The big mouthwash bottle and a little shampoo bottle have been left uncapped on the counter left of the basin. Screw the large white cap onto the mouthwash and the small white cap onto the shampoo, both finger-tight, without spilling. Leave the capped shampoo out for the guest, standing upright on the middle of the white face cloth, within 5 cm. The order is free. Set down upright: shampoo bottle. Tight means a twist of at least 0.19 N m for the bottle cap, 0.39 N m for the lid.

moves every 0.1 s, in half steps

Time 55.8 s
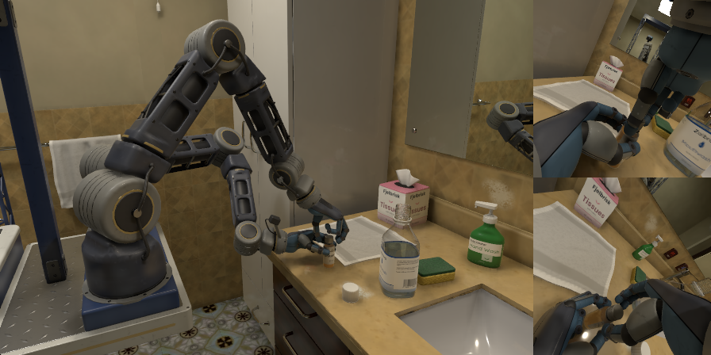C517 R539613470500600500600500500035t512516604i519563606m505563606r492534555e475496451 L539622471580521444443500418021t513478604i521445605m505444605r491463547e466566537

hold
hold
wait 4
Rt500505500i500494500m500494500
hold
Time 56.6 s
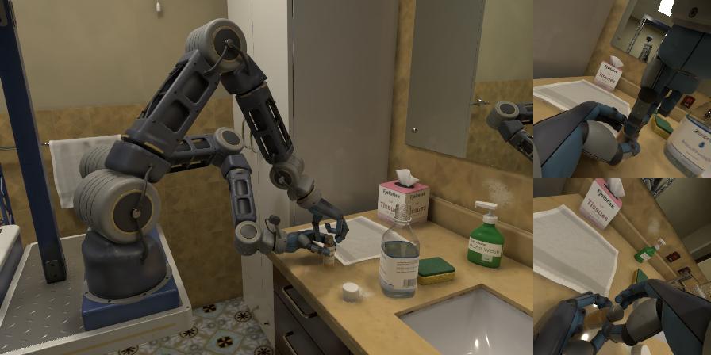C517 R539613471500600500600500502033t512517604i519562606m505562606r492534555e475496451 L539622471580521444443500418021t513478604i521445605m505444605r491463547e466566537

Rt500505500i500494500m500494500
Rt500504500i500494500m500494500
Rt500504500i500494500m500494500
Rt500504500i500494500m500494500
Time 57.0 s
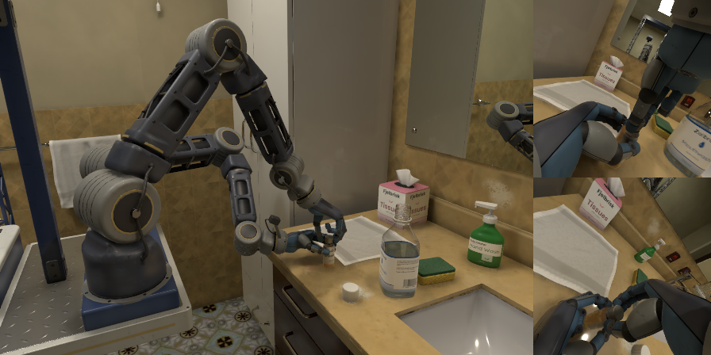C517 R539613471500600500600500502019t513522605i520554606m505554606r492534555e475496451 L539622471580521444443500418021t513478604i521445605m505444605r491463547e466566537

Rt500504500i500499499m500500499
Rt500501500i500498499m500498499
Rt501511497i499492498m500492497r500500499
Rt502522491i498486495m500486494r500500497
Rt503530486i497482493m499483491
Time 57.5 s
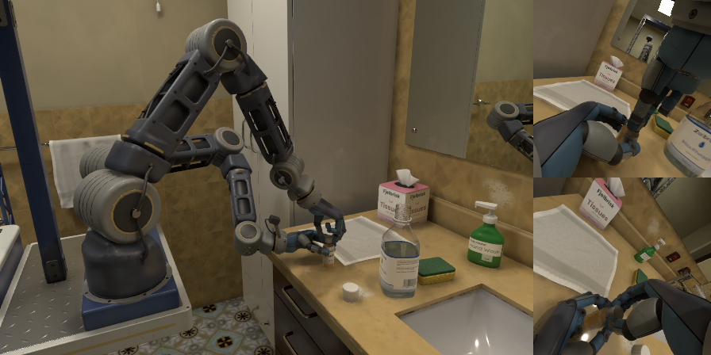C517 R539613471500600500600500502014t513526604i520552605m506552606r492534553e476496451 L539622471580521444443500418021t513478604i521445605m505444605r491463547e466566537

hold
Rt504528487m499484492r500500498
Rr500500498
Rr500500498
hold
Rr500500498
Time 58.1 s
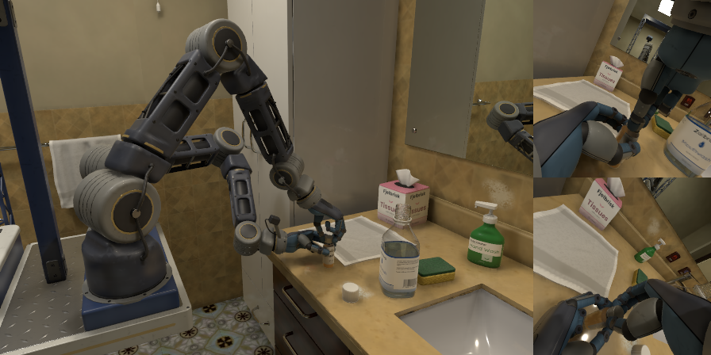C517 R539613471500600500600500502013t512526604i519552605m504552605r492534549e476496451 L539622471580521444443500418021t513478604i521445605m505444605r491463547e466566537

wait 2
Rt503528487r500501498
R499498498500510500500e492504512
R499498498500528500500e479510532
R500498500500542500500e484512530
